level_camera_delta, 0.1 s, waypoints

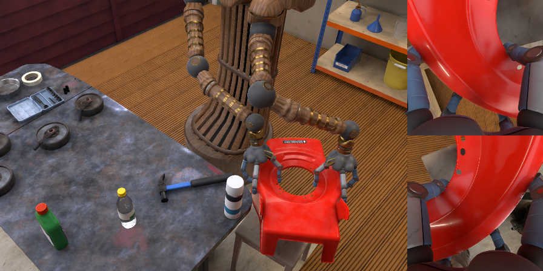R 269 1418 1131, 14 91 -39, -96 22 17, 109, tips 0 -83 180, 110 15 173, -2 45 178, -103 25 173. L 597 1390 1074, -3 96 -29, -99 1 16, 105, tips 0 86 180, 104 -20 175, -2 -39 175, -100 -17 177. Camera 2064, 0 71 71, 100 0 0

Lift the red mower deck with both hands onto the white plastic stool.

R515512500496500500486t500529499i449485509m502458477r572475497 L490518500497503502484t500468499i453519508m502531484r561517500
